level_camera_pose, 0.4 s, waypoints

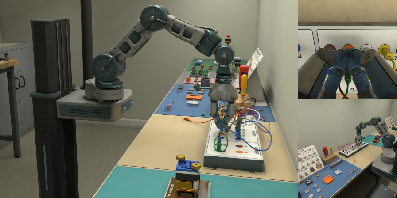R 277 438 1367, 0 100 0, 84 0 55, 0, tips 0 -9 160, 10 0 161, 0 9 161, -10 0 160. Base. Camera 525, 0 24 97, 100 -1 0
R569610592500600500584500555000t500500500i500500500m500500500r500500500 B500500500

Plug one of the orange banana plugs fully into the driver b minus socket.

R569614592t500520488i471500481m500472481r527500483
